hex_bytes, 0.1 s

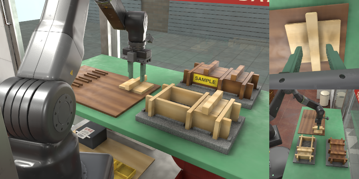R 11 375 930, 0 100 -1, 82 0 -57, 46. Base. Camera 431, 0 42 91, 100 -1 0

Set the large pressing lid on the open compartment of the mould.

7F77FC835800800800F1C800800800
